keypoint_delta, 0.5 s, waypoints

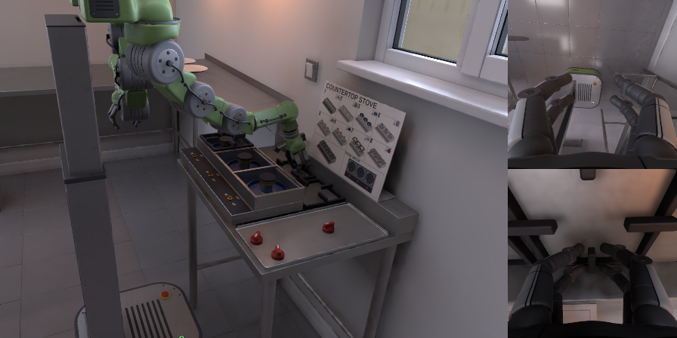R 222 704 1522, 31 94 15, -43 0 90, 22, tips 18 -19 147, 18 19 146, -18 19 147, -18 -19 146. L -514 608 1660, 0 100 0, 88 0 48, 60, tips 18 38 147, 18 -38 146, -18 -38 146, -18 38 146. Base. Camera 728, 2 43 90, 100 -5 0

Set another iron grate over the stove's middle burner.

R500502500494501511505501488t500507500i500494500m500494500r500505500 L500500500505500503497500498t500500500i500499501m500499501r500501501 B500500500
